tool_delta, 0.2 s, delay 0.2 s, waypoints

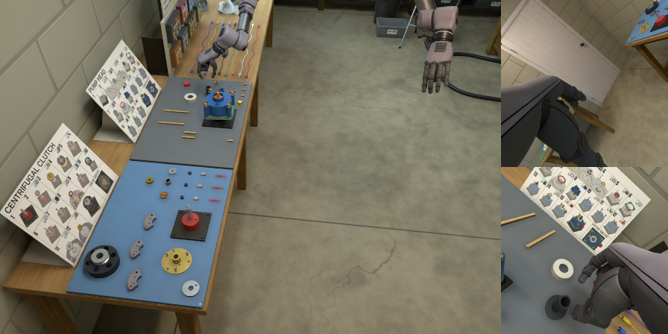R -205 1103 1736, 0 100 -1, -100 0 1, 21, tips 15 22 124, 23 71 125, 5 44 74, -11 40 66, -27 37 59. L 611 806 1217, 11 94 -31, 52 21 83, 96, tips 15 12 123, 26 -105 124, 5 -106 125, -16 -106 122, -40 -102 103. Base. Camera 1213, 0 70 71, 100 0 0

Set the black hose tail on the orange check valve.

R499501510500500500499t501500500i500500500m500500499r500500499l500500499 L500500500499500500500 B500500501
